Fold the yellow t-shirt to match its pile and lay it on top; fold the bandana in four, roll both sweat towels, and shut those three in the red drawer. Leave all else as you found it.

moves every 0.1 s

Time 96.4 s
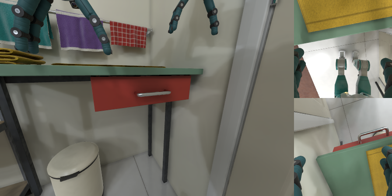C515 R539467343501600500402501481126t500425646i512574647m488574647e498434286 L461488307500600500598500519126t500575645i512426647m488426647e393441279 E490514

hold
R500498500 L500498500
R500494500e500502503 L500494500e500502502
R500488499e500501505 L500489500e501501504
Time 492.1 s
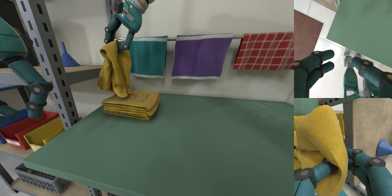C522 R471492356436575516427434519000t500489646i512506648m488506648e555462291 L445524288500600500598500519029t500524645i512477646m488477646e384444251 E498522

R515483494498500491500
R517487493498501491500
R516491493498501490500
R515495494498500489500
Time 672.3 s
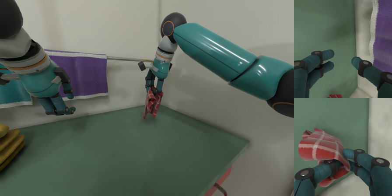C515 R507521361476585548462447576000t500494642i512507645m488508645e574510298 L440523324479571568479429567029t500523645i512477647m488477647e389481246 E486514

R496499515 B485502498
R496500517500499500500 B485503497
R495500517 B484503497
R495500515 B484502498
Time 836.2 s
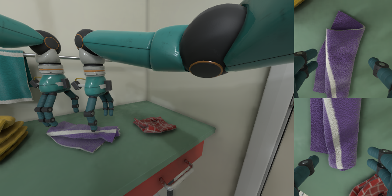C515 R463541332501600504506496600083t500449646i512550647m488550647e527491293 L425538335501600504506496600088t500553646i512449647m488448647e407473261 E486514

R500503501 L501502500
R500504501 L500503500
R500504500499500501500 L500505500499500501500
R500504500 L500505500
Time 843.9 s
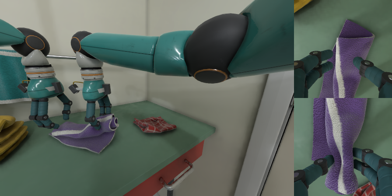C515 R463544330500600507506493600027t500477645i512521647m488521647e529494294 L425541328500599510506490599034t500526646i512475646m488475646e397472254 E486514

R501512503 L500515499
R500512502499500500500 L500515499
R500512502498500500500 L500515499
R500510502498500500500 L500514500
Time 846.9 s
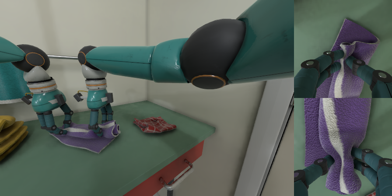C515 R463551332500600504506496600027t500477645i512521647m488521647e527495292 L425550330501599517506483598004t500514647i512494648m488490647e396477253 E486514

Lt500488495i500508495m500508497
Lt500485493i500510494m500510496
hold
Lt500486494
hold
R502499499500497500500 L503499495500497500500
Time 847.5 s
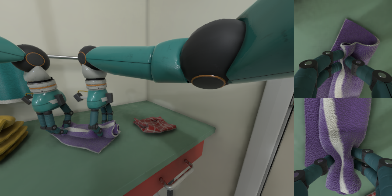C515 R463551332500600504506496600027t500477645i512521647m488521647e527495292 L425550331501599517506483598002t500512646i512494647m488491646e397477253 E486514

R506497498501492500500 L508497487500492500500e494492495
R510497497501489500500 L510497482500489500500e493490494
R510498496501488500500 L511498482500488500500
R509500496501488500500 L512499482500488500500
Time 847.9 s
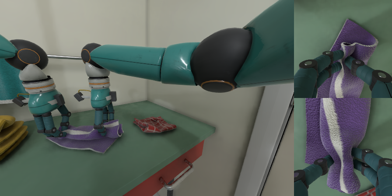C515 R466549331499600505492495600027t500477645i512521647m488521647e533497295 L429548324498598517492483598002t500511646i512494647m488491646e394474251 E486514

R508501497501488500500 L512500481500488500500
R508501496501489500500 L512500481500488499500
R508500495501489500500 L512500482499489499500
R507500495501489500500 L512500482499489500500i500510496
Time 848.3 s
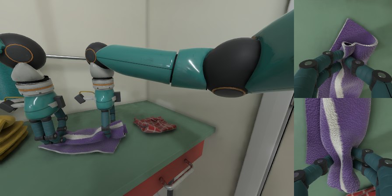C515 R470550329498600507474493596027t500477645i512521647m488521647e539500297 L434548316496598517475482595001t500511646i512494647m488492646e392473249 E486514

R507500496501489500500 L512500482500489500500
R506500495501489500500 L513501482500489500500
R505500494501489500500 L513501482499489500500
R505501494501489501500 L513500482499489500500
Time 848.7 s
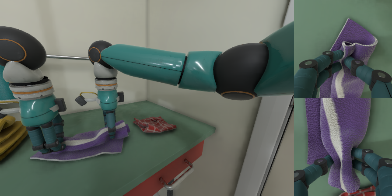C515 R472549327496600509459491591027t500477645i512521647m488521647e544501298 L440549308492598516459482589001t500511646i512494647m488492646e392473249 E486514

R506501494501490501500 L513500482499489500500
R506500494501490500500 L514500482500490499500e502497502
R505500493501489500500 L513500482500490499500
R505500493501490501500 L513500482499490500500
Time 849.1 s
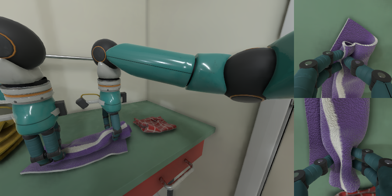C515 R475549324494599510445488582027t500477645i512521647m488521647e549503298 L445548300490598515445482582000t500510646i512494647m488492646e393472249 E486514

R504501492501490501500 L514500483499490500500
R504500493501490501500 L514500484500489500500
R504500492500490500500 L514500483500489500500
R503500494500492500500 L510500487500493500500
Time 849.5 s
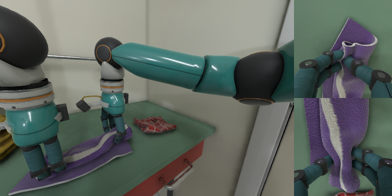C515 R476549321491599510433487573027t500477645i512521647m488521647e553504299 L451548292488598513433482572000t500510646i512494647m488492646e395473252 E486514

L504500495
L501501499499499499500
hold
L500500500500500500500
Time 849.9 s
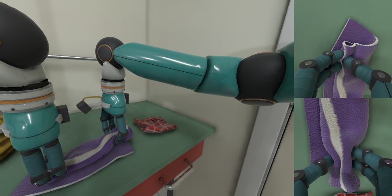C515 R477550320490599510431486571027t500477645i512521647m488521647e554504299 L453549291488599512431483570000t500510646i512494647m488492646e395473252 E486514

hold
E509510
E528531
E547554
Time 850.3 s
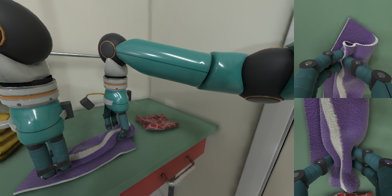C517 R480549321491599510433486573027t500477645i512521647m488521647e556503297 L455547293488598513434482573000t500510646i512494647m488492646e396472256 E488516

E555563
E543550
hold
hold
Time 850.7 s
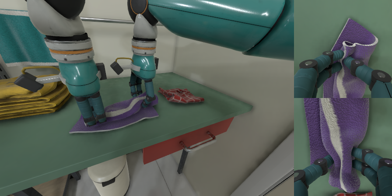C530 R499544324493599512449486585027t500477645i512521647m488521647e569498286 L469542301491598515449482584000t500510646i512494647m488492646e404467277 E499529

hold
hold
hold
hold
R499494502501500501500e501493502 L499493502499500500500
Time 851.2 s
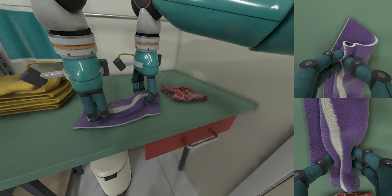C531 R500543324493599512450486585027t500477645i512521647m488521647e569498285 L469542302491598515450483585000t500510646i512494647m488492646e404467278 E500530

R498487505502500501500t500498501i500502500m500503500 L498486504498500499500
R496484507502500501500t500491501i500509500m500509500 L497482506498500499500
R495487507502500501500t500486501i500516500m500515500 L496484506498500499500
R494487510502500501500t500487500i500515500m500514500 L495486509498500499500
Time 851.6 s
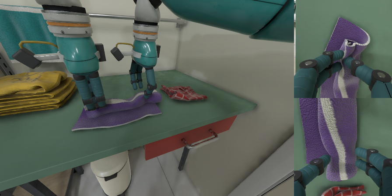C531 R498537328491599515450483585048t500467646i512531647m488532647e569494286 L468535304493599512450486586000t500510646i512494647m488492646e403463277 E500530

R492487514502500501500 L493488512498500499500
R491488515502500501500 L492488514498500499500
R491489515502500501500 L492490515498500499500
R490493517503500501500 L491495516498500499500
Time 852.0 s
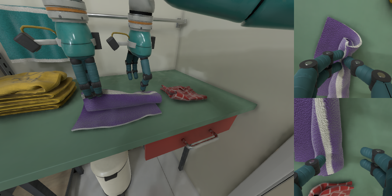C531 R494532334490598518451480585059t500461646i512538647m488538647e564490288 L465530310494599509450490586000t500510646i512494647m488492646e401461275 E500530

R489497519503500501500 L490499517498499499500
R489500520502500502500 L489501518498499498500
R489501520502500502500 L489502518
R490504517502500501500 L490505517
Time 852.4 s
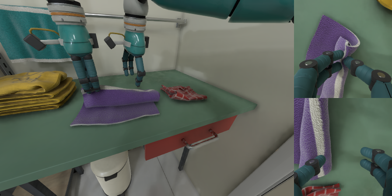C531 R489532343488597521451476584060t500461646i512538647m488538647e557487288 L460531318496600506449493586000t500510646i512494647m488492646e400462275 E500530

R491507514503500501500 L491509516
R492509513 L491512516
R493509514502500501500 L491512516
R493511511502500502500 L493511513e503503502
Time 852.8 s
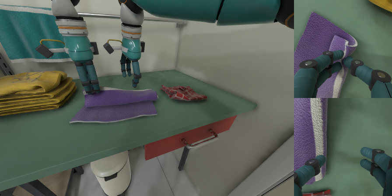C531 R486536349486596523451473583060t500461646i512538647m488538647e551487287 L456536325496600506449493586000t500510646i512494647m488492646e401465275 E500530

R495513508503500502500 L495511510
R496513507503500501500 L495511509
R497512507502500501500 L495511508
R497507505 L497507505
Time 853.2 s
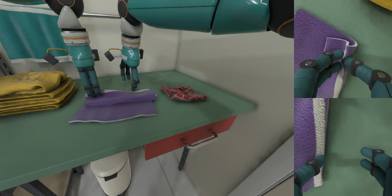C531 R484541352485595526452470582060t500461646i512538647m488538647e548489286 L454540328497600506449493586000t500510646i512494647m488492646e402467276 E500530

hold
hold
hold
hold
hold
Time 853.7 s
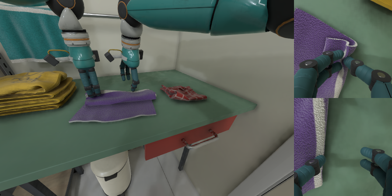C531 R484542352484595526452469582060t500461646i512538647m488538647e548489286 L454541328496600506449493586000t500510646i512494647m488492646e402467276 E500530

R501497497501500500500t500505500i500495500m500495500 Lt500491495i500508496m500506497
R503493495 Lt500502498i500496498m500496499
R504492494501500501500t500505500i500495500m500495500 Lt500515500i500483499m500484500
R504492495501500501500t500505500i500495500m500495500 Lt500518501i500479500m500481501
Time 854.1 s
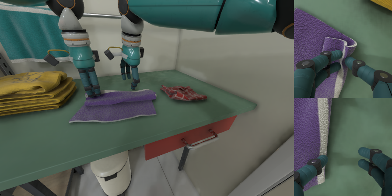C531 R485539350484595528452468582051t500466646i512534647m488534647e551490287 L454541328496600507449493586009t500514645i512489646m488487646e402467276 E500530

R503492495t500502500i500498500m500498500 Lt500516501i500482501m500484501
R502491495501500500500t500504499i500496499m500496499 Lt500508500i500491500m500492500
R503492495t500503500 Lt500503500
R503493494501500501500t500504499i500496499m500496499 L500499500
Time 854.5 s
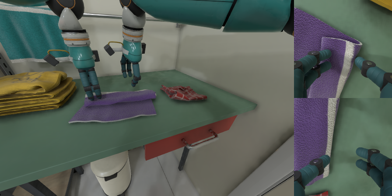C531 R486535348484594529452466581042t500470645i512530646m488529646e555489287 L454541328496600507449493586040t500529646i512472647m488472647e402467276 E500530

R505494491t500501500i500498500m500499500 L501493498501500501500
R507496488501500501500t500503499i500498500m500498500 L502487497503500502500
R508497486501500501500t500499501i500500501m500500501 L503484496504500502500
R509498485501500501500 L503484495504500502500
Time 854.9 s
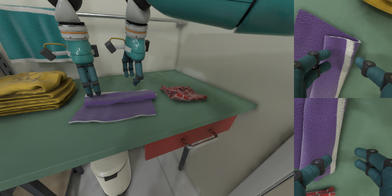C531 R489533343482593531453464581038t500472645i512527646m488528646e562492287 L455536327494599510449488586041t500530646i512472646m488472646e401465276 E500530

R509498485502500501500e519503499 L502484495504500503500
R508498485 L503485495504500503500
R508498486501500501500 L506489490505500503500
R509498486501500501500 L509493485507500504500
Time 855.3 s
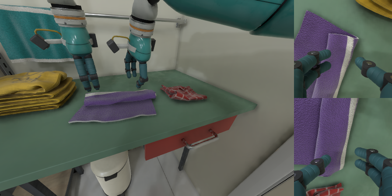C531 R492532337481592533454461580041t500471646i512528647m488528647e570493286 L456530325490598517450480584041t500530646i512472646m488472646e400461275 E500530

R509498485501500501500 L510496482508500504500
R508497486501500501500 L510496484507500504500
R505499492 L506498490504500503500
hold
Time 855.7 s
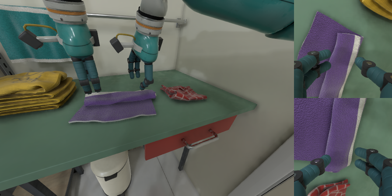C531 R496531332479591535454459579041t500470646i512528647m488528647e575495285 L460528319484595527452469582041t500530646i512472646m488472646e401459276 E500530

hold
R499500500 L499500500
hold
hold
R501500499 L501500500 B501500501
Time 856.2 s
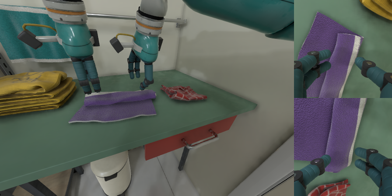C531 R496531332479591535454460579041t500470646i512528647m488528647e575495285 L460528318484595527452469582041t500530646i512472646m488472646e401459275 E500530

R504500498500501500500 L504501499500501500500 B502500503
R508500497 L507501498500502500500 B504500507
R511500494500502500500 L510500497500503500500 B506501511
R514500492500503500500 L513500496500503500500e508497504 B508501515
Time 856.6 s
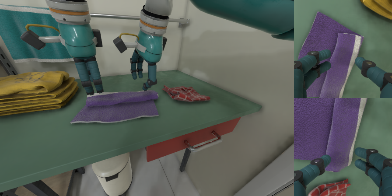C531 R499531330480591535456459580041t500470646i512528647m488528647e578496285 L462528318485595527454469583041t500530646i512472646m488472646e403459276 E500530

R516501491500504500500 L515500495500503500500 B510501517
R518500490500504500500 L517500494500504500500 B511501519
R519501488500504500500 L518500493500504500500 B512501520
R519500487500504500500 L518500492500504500500 B512501521
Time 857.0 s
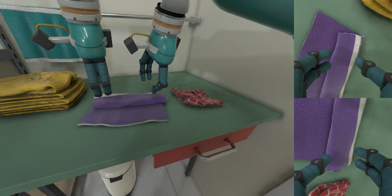C531 R506531326482591537460459582041t500471646i512528647m488528647e585498282 L470528315486595528459469585041t500530646i512472646m488472646e407459279 E500530

R519500487500504500500 L518500492499504500500 B512501521
R518500487500504499500 L517500492499504500500 B512501521
R517500488500504499500 L515500492500504499500 B511501519
R514500490500504500500 L513500493500504499500 B509501517
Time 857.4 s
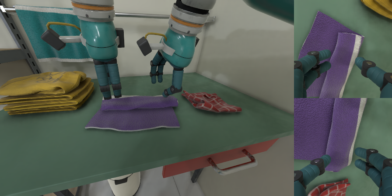C531 R514531320485591538465459584041t500471646i512528647m488528647e592499279 L477528312488595529464469588041t500530646i512472646m488472646e412459281 E500530

R512501491499503500500 L511500494500503500500 B508501514
R509500492499502500500 L509499495 B506501510
R506500495 L506500497500501500500 B504501506
R503500498500501500500 B502500503
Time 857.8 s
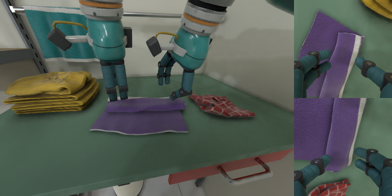C531 R519531317486591538468460586041t500471646i512528647m488528647e596500277 L481528310489595529467469589041t500530646i512472646m488472646e415459282 E500530

hold
hold
hold
R499500500
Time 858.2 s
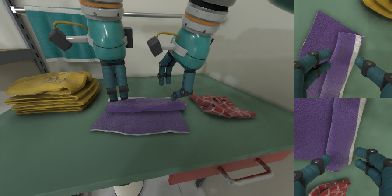C531 R519531317486591538469459586041t500471646i512528647m488528647e596500277 L481528310489595529467469589041t500530646i512472646m488472646e415459282 E500530

hold
hold
R503506497500506500500 L503506501502506500500
R506512495500512500500 L506512502505512501500
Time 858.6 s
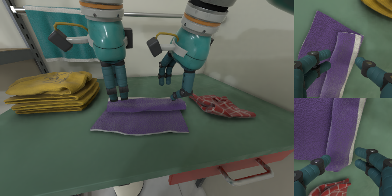C531 R519532316488591539472459587041t500471646i512528647m488528647e596500277 L482529310490595530470468590041t500530646i512472646m488472646e415460282 E500530

R505514494500514500500 L506514503506514501500
R504513495500514500500 L505513503505514501500
R503515497500512500500 L502515502504512501500
R502516500500509500500 L501516502504510501500
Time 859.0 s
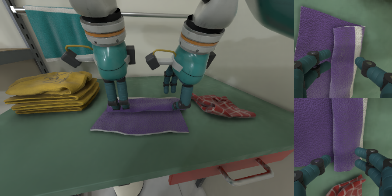C531 R522538314496591540490460591041t500471646i512528647m488528647e594505275 L484536312495592538489461592041t500530646i512472646m488472646e415463283 E500530

R500517504500505500500 L500517505
R499517508 L500517508
R499511515 L499511514
R499503520 L499503520
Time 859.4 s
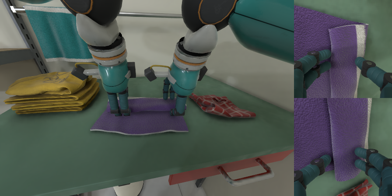C531 R522545318498592540494460591040t500471646i512528647m488528647e593508274 L484542315497591540494459591041t500530646i512472646m488472646e415467283 E500530

R499493519499500500500 L499494519499500499500
R499487514498500500500 L499487515498500499500
R499482511498500500500 L499481512497500500500
R499480511497500500500 L500480510497501500500
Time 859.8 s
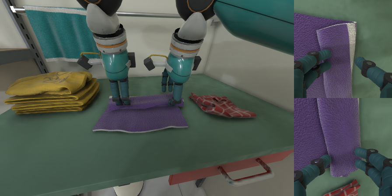C531 R521540325498592538494462592041t500471646i512528647m488528647e590504277 L483537322497593538493462592041t500530646i512472646m488472646e415465283 E500530

R500482514497500500500 L499482514497500500500
R499485518497500500500 L498486518497500500500
R499490521497500500500 L499490521497500500500
R498493522497500500500 L499493523497500500500
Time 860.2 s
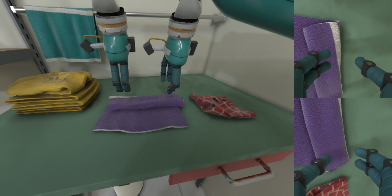C531 R521534332498594533494467594041t500471646i512528647m488528647e586499281 L483531330498594533494467594041t500530646i512472646m488472646e416462283 E500530

R498497523497500500500 L499497523497500500500
R499500524497500499500 L498501523497500500500
R499506523497500499500 L498507522497500500500
R499510521498500500500 L499510521498500500500
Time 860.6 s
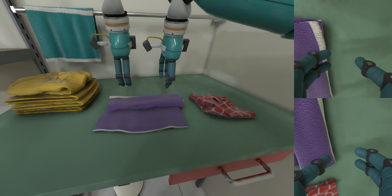C531 R520534342499596528494472596041t500471646i512528647m488528647e580495284 L482531339498596528494472596041t500530646i512472646m488472646e421463285 E500530

R499513519 L499514519
R499513516 L499515516
R499509509 L499510509
hold
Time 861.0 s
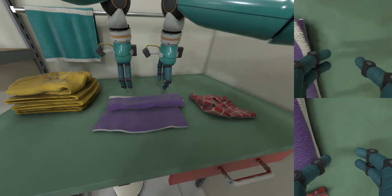C531 R519539349498596527494473596041t500471646i512528647m488528647e576495285 L481536346498596527494473596041t500530646i512472646m488472646e424467286 E500530

R500500500
hold
R500500498t500505500i500495500m500495500 L501499499t500495500i500504500m500504500
R500493491503500500500t500513500i500487500m500487500e511499498 L501493491503500500500t500488500i500512500m500512500e493490498
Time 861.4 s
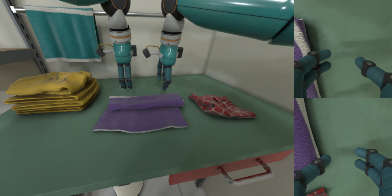C531 R519539348498596528494472596038t500472646i512527647m488527647e576496285 L482536346498596528494472596039t500529646i512472646m488472646e424467286 E500530

R501487481506500500500t500503499i500498499m500498499 L501486481506500500500t500488500
R502487474507500501500t500507498i500494498m500494498 L501486474507500500500t500498499i500501500m500501500
R502492472506500501500t500503500i500497500m500497500 L502491472506500500500t500494498i500504499m500504499
R502495472505500500500t500506499i500495500m500495500 L502495472505500500500t500498500i500501500m500501500
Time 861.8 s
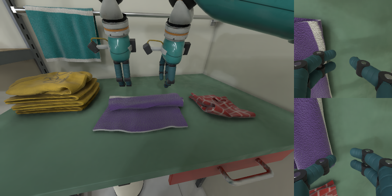C531 R520534339497593537494463593021t500481645i512519646m488519646e585497282 L482531336498593537494463593022t500519645i512480646m488480646e418462284 E500530

R502497472504500500500t500508498i500494499m500494499 L502496472504500500500t500494499i500505499m500505499
R502500471504500500500t500500501i500499500m500499500 L501499472504500500500t500493497i500506498m500506498
R502501471503500500500t500502499i500498499m500498499 L502501471503500501500t500500501i500502501m500502501
R502502471503500500500t500498501i500500501m500500501 L502502471503500501500t500501501i500500501m500500501
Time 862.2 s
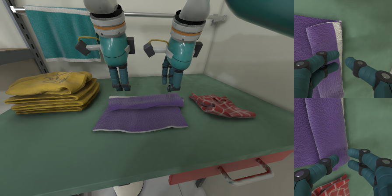C531 R521533326497590543494457590014t500484645i512515646m488515646e590501279 L483531324497590543494457590010t500513643i512486645m488486645e414461282 E500530

R502503472503500500500t500502500i500499500m500499500 L502502472503500500500t500497500i500502500m500502500
R502506472503500500500t500505499i500496499m500496499e509507493 L501505472503500500500t500502501i500500501m500500501
R501508473503500500500t500499500i500501500m500501500 L501509473503500500500i500500501m500500501
R501515478503500500500t500497501i500501501m500501501 L502515477503500500500i500499500m500499500
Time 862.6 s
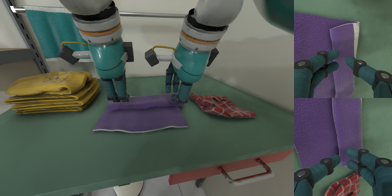C531 R522536314497588548494452588009t500487644i512513646m488514646e594505275 L484533312497588548494452588012t500515645i512485647m488485647e414462282 E500530

R501520484503500501500 L502521483503500500500
R500525491 L500525491e507514503
R500526497 L500526497e506514502
R500516500 L500516500
